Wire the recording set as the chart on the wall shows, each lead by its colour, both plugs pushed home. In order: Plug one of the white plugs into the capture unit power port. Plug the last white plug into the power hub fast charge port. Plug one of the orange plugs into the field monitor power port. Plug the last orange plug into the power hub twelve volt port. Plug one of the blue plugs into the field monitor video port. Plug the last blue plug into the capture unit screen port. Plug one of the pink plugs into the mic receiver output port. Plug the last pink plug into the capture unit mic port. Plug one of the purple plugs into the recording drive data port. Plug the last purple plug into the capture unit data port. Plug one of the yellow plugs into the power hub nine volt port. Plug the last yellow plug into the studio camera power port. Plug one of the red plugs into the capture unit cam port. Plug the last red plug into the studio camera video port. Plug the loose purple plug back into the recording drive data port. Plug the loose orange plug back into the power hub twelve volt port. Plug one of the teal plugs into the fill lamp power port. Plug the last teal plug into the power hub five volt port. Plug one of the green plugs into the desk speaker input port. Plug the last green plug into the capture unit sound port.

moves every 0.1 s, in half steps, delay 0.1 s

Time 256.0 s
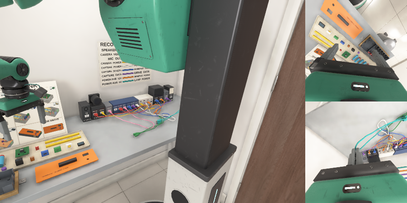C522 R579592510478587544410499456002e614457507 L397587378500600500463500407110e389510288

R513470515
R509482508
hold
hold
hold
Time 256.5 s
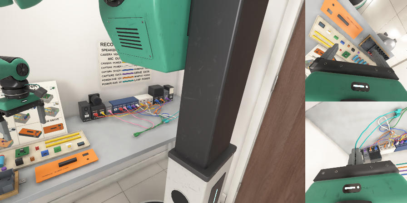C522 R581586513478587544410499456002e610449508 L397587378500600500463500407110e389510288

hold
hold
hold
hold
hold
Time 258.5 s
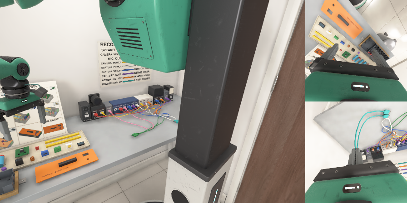C522 R590586510478586545409499458002e612447507 L397587378500600500463500407110e389510288

R535574525
R532576522500502500500
R531576524
R531576524500502500500
R532574522
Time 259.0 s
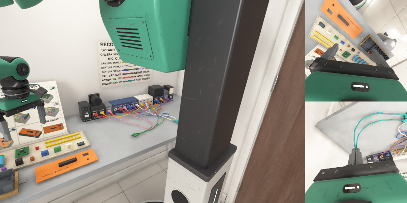C522 R599608518479586546408499460002e620467503 L397587378500600500463500407110e389510288

R531574521500502497500
R528576521
R521572516500502500500
R515564511
R510548505500502500500
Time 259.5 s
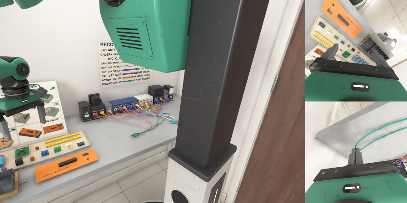C522 R606629524480587546408499461002e625487497 L397587378500600500463500407110e389510288

R504530502
R500514500
hold
hold
hold
hold
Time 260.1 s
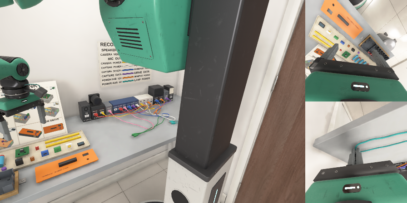C522 R607635524480587546408499462002e626495494 L397587378500600500463500407110e389510288

R502498499500500500515
R502498499500500500514
hold
hold
R500494497
R496474495
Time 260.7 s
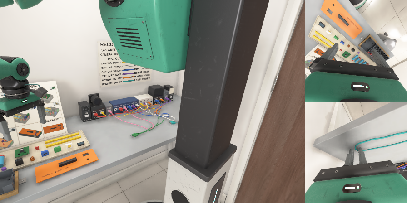C522 R607635524480587546408499462016e626495494 L397587378500600500463500407110e389510288

R489452493
R471436485
R452432475500500500514
R437444469500496500500
R429464469500488500500
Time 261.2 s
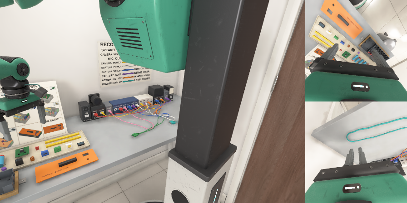C522 R599621520481587546408500462016e625483498 L397587378500600500463500407110e389510288

R437478472501478502500
R449486478501468502500
R456488479500464500500
R456488479500462500500
R455490481501462502500
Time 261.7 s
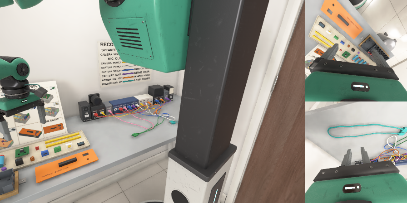C522 R584616514470587540421500439030e624479500 L397587378500600500463500407110e389510288

R455490478500462500500
R456492477500464500500
R456496479498464501500
R456498479498464501500
R456500479500464500500
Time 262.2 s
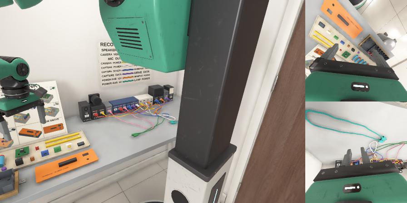C522 R571614508457587526447500415030e623478500 L397587378500600500463500407110e389510288

R456504479500464500500
R456506479500464500500
R456508479500462500500
R456510479500462500500
R459510480500464500500
